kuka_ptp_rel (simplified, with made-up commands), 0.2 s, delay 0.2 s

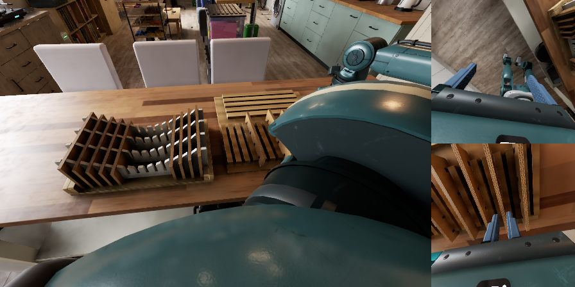R joints 80 135 -88 117 94 -82 21, 125 -575 102, 0 0 -100, -63 -77 0, 17. L joints 126 62 -91 123 122 -106 65, 318 243 295, 0 0 -100, 0 -100 0, 110. Torso joints 455. Base. Head -46 49. Camera 84 -56 465, 46 -47 -75, -72 -70 0

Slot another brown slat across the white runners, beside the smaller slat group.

R: PTP_REL {A1 0.02, A2 -2.10, A3 -2.45, A4 -1.90, A5 -0.99, A6 2.51, A7 0.13}
L: PTP_REL {A1 0.03, A2 0.10, A3 0.03, A4 0.08, A5 0.03, A6 -0.02, A7 0.00}
